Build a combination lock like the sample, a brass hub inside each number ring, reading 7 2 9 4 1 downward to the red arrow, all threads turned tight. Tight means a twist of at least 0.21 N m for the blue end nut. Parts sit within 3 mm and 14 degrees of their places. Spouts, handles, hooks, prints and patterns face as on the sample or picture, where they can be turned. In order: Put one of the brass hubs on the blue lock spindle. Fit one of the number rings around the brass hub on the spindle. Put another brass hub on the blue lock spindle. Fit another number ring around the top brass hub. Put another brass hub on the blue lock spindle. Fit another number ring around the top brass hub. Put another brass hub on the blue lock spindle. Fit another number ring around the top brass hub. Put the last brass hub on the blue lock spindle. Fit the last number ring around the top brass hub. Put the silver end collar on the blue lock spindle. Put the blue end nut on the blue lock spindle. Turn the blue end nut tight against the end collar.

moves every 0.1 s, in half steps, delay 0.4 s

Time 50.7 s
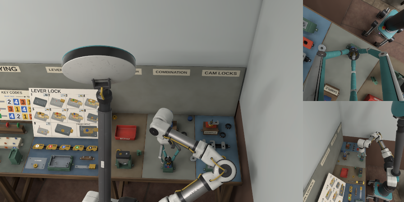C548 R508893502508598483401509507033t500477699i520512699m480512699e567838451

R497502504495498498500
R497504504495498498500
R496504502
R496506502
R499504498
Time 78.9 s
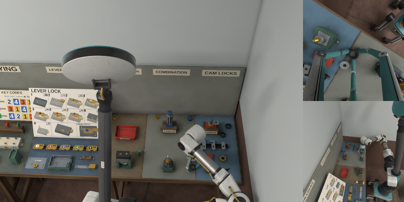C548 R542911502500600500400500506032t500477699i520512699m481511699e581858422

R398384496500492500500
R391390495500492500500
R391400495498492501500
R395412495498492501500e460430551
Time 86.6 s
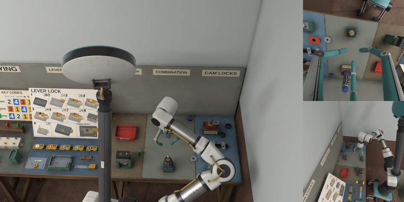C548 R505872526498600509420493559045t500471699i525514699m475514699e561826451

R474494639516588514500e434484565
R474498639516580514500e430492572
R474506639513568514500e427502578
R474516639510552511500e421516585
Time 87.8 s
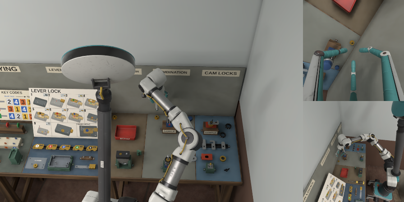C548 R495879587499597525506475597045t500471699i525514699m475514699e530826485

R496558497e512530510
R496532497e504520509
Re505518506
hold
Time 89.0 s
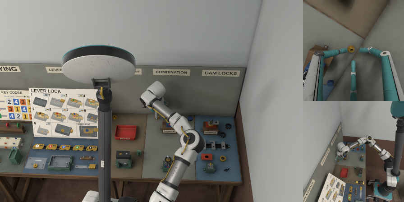C548 R495903590499597526506474596045t500471699i525514699m475514699e535834487

R497518504t500504500i496498500m504498500
R495522504t500504500i496498500m504498500
R495522504t500504500i496498500m504498500
R497520504t500504500i496498500m504498500
R497516504t500504500i496498500m504498500
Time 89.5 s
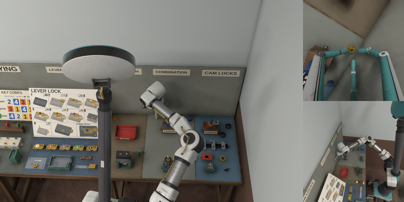C548 R495905590499597526506474596035t500475699i520512699m479512699e535835488

R498512501t500504500i496498500m504498500
R497510499t500504500i496498500m504498500
R497510499t500499500i496498500m504498500
Rt500497501i496497500m504498500
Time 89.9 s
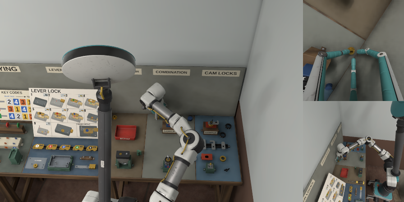C548 R494908591499597526506474596024t500481699i515509699m484509699e535837489

R496508495i496497500m504498500e496504506
R493508490i496498500m504497500
R488508479i496498500m504497500
R481508469i496498500m504497500
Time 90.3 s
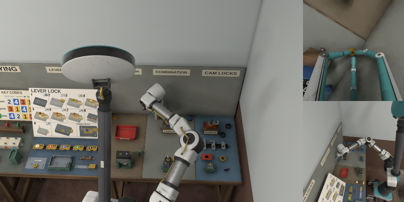C548 R494909591499597526506474596013t500485698i510506699m489506699e535838489

R477504462i496497500
R477502458t500501500i501496500m501500500
R479502461t500506498i497491497m507497497
R483502470t500511497i492488495m512494495e504492494
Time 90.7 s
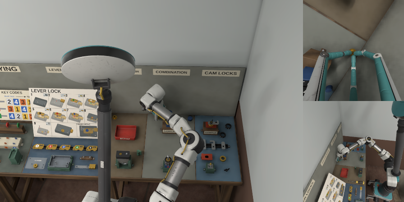C548 R493910589499596526506474596009t500482700i504507699m494503700e536837488

R488500479t500511496i489487494m515493493e499494498
R491498486497500499500
R494492492m513496495
R496486497
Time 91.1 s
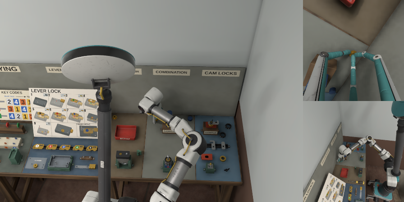C548 R491910585499596527506473596005t500486698i502507699m495501699e538836485

R496484497t500499502i501497501m499505501
hold
Rt500500502
Rt500503501
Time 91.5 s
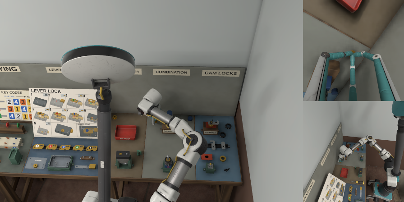C548 R490910583499597526506474596000t500490697i502504698m496498698e538834485

Rt500504500m500501500
Rt500505500
Rt500505500
Rt500502500
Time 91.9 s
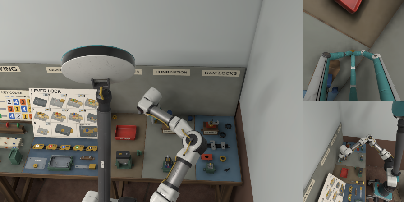C548 R490908583499597526506475597002t500490700i504502700m494503699e537834485

R499494498t500501499i497498499m503499499
R498486496t500495499i503501499m498502499
R498476496t500485500i514507500m488507500
R496474497495496498500t500480500i519511500m483510500
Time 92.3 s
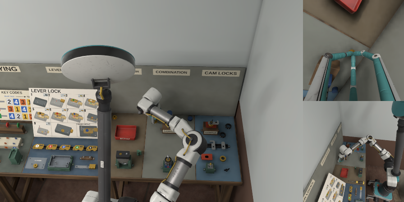C548 R490908583499597526506475597000t500494700i504503700m493504700e537834485

R496478497488492497500t500485500i516509500m486508501
R496488500480486496500
R497498499476482496500
R496506502471478496500
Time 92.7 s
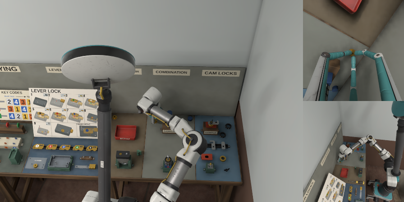C548 R490905583499597524505476597035t500475700i520512700m480512699e537833485

R496512502471478496500
R496512502474480497500
R496510500479484497500
hold
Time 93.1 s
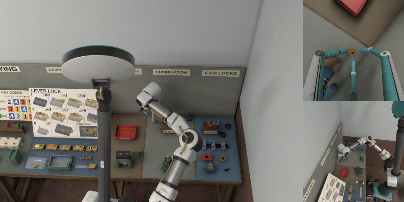C548 R490905582499599514497486599044t500472700i525514699m476514700e531834489

hold
hold
hold
R499498498500500500500
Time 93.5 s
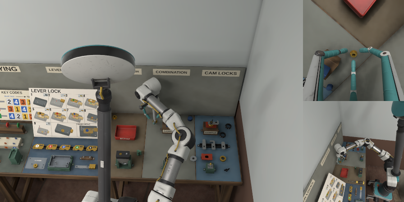C548 R489907582500600500487500599044t500472700i525514699m476514700e524838495

hold
Rt500503500i497498500m504498500
R500498500t500503499i497498499m504498499
R504502503503502501500t500507498i491495498m509495497
R505508506504504500500t500499500i500500501m501500500
R508514507506504499500t500502500i497498499m504498499
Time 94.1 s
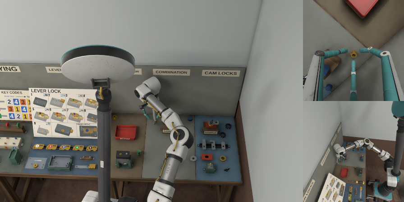C548 R489907582500600500487500599043t500472700i525514699m476514700e523838495

R507518505506504499500t500500501i502501501m497502501e505508502
R506520504t500502500i496498499m503498500
R503516501t500500501i501501501m497501501
R499512498
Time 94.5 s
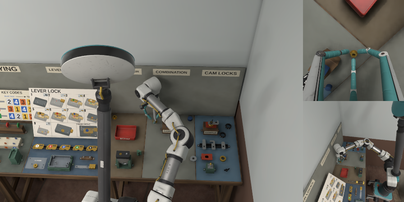C548 R490908583500600501488499599033t500476699i520511699m482511699e524839495

hold
R497502499
hold
hold
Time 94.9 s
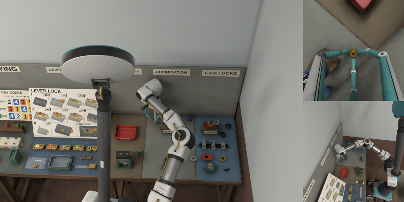C548 R491912584500600503489497599032t500477700i519511699m481511699e525839495

hold
Rt500501500
Rt500506500i496497500m504498500
R496500497
Rt500506500i496497500m504498500
Rt500506500i496498500m504498500
Rt500506500i496498500m504498500
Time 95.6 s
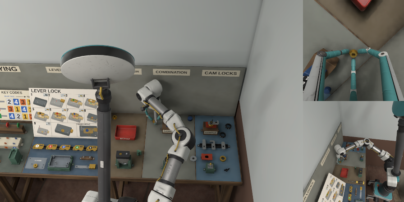C548 R491912584500600503489497599031t500479700i519511699m481511699e525839495

Rt500502499i495498500m504498500
Rt500504498i496498498m504498498
Rt500508497i491495496m509495496
R499486498
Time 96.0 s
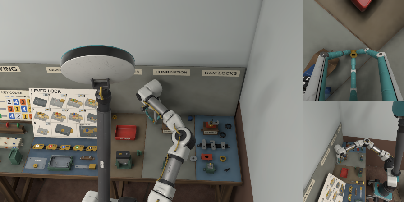C548 R491912583500600503489497599020t500485700i514508700m485509700e525839495

R499466498
R499430498500502500500
R496396497500504500500i491495497e470466497
R498372496500506500500e462456494
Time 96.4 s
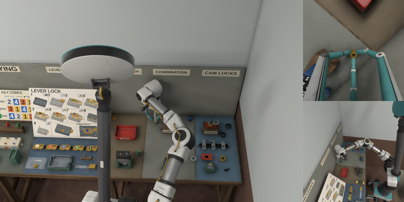C548 R491912583500600503489497599018t500486699i514508699m486508699e525839495

R499362489500510500500e457450494
R505368464500514500500
R510382433500518500500
R520404399500520500500
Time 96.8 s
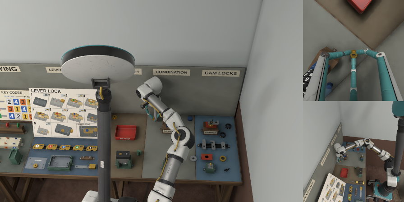C548 R491899584500600503491497600018t500486699i514508699m486508699e522834494

R525428377500522500500e584448417
R529448363499522498500e593454404
R529462357499522498500e592462400
R529472353498522501500e591472398
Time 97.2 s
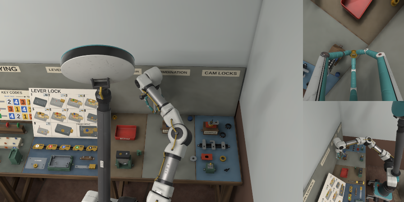C548 R493880576500600504499496600018t500486699i514508699m486508699e524825488

R528480351498524501500
R528486351498524501500
R528490351498524501500
R528494351498522501500e583526406
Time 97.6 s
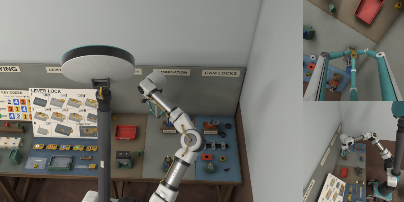C548 R498873555501600504511496599018t500486699i514508699m486508699e539817471

R529498353497522499500e583544415
R529502355497522499500e581554419
R528506360497522499500e574560424
R524514380498518501500e565560433
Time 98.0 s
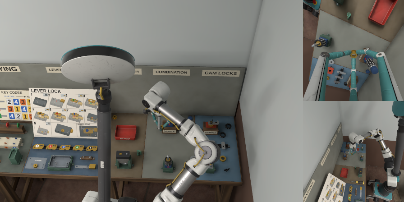C548 R502872534501600504522496597018t500486699i514508699m486508699e553817454

R518522405498516501500e551554449
R511528439497512499500
R504528467
R498520487
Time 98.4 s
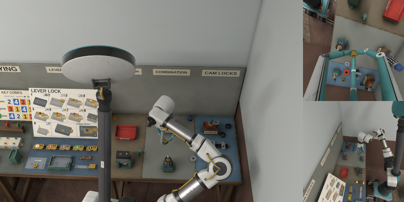C548 R507873509501600504535496594018t500486699i514508699m486508699e565825441

hold
hold
hold
hold
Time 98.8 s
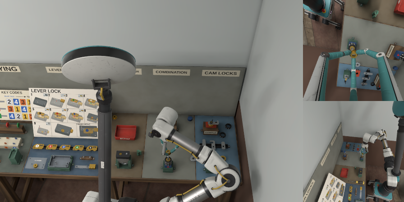C548 R509878502502600503540496592018t500486699i514508699m486508699e569830437

R496500497501504502500
R498502496502508504500
R498504496502512504500
R498504496502512504500
R496506497
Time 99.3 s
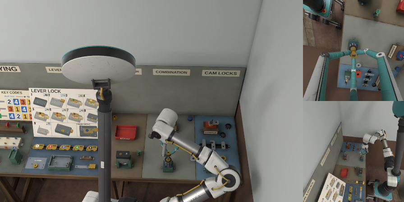C548 R508878502502600503540497592018t500486699i514508699m486508699e569830437

R496508497
R496512497
R497514499
R497518499
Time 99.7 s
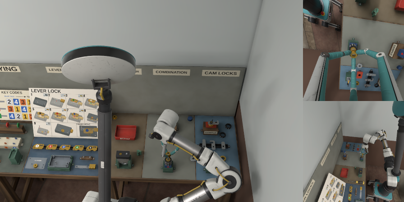C548 R508880501500600504546497589018t500486699i514508699m486508699e570831436

R497522499
R499528498
R498534496t500506498i490495496
R496534497
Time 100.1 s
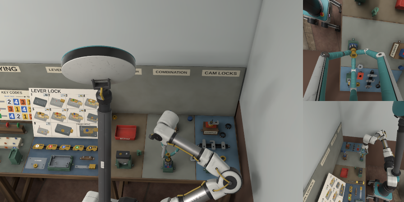C548 R508882501500600504546497589018t500486699i514508699m486508699e570832436

R496532497
R497522499
R497514499
hold
